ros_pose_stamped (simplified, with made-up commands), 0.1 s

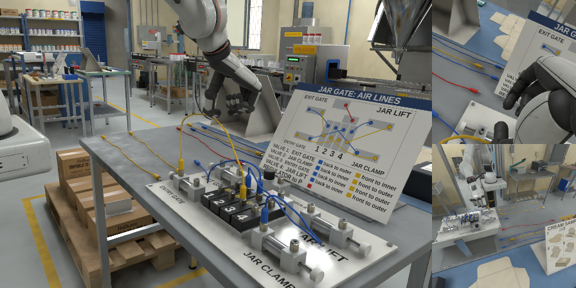R 599 -188 192, -1 27 -96, 99 -12 -4, 11, tips 25 43 155, 25 90 156, 9 62 106, -14 57 93, -31 55 84. Base. Camera -2 -849 390, 63 72 -29, 76 -65 2
pose: {position: {x: 0.5993, y: -0.1881, z: 0.1917}, orientation: {x: -0.744, y: -0.654, z: -0.088, w: 0.105}}
gripper: {position: 0.0113}
thumb: {thumb_x: 0.0246, thumb_y: 0.0434, thumb_z: 0.1547}
index: {index_x: 0.0248, index_y: 0.0902, index_z: 0.1565}
middle: {middle_x: 0.0092, middle_y: 0.0617, middle_z: 0.1056}
ring: {ring_x: -0.0141, ring_y: 0.0566, ring_z: 0.0935}
little: {little_x: -0.0306, little_y: 0.0555, little_z: 0.0844}
base: {forward: 0.0000, left: 0.0000, turn_left: 0.000}

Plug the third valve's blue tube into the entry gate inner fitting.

pose: {position: {x: 0.6127, y: -0.1365, z: 0.1878}, orientation: {x: -0.763, y: -0.639, z: -0.075, w: 0.066}}
gripper: {position: 0.0112}
thumb: {thumb_x: 0.0243, thumb_y: 0.0431, thumb_z: 0.1547}
index: {index_x: 0.0244, index_y: 0.0906, index_z: 0.1567}
middle: {middle_x: 0.0091, middle_y: 0.0616, middle_z: 0.1057}
ring: {ring_x: -0.0142, ring_y: 0.0569, ring_z: 0.0928}
little: {little_x: -0.0304, little_y: 0.0556, little_z: 0.0843}
base: {forward: -0.0001, left: -0.0001, turn_left: 0.000}
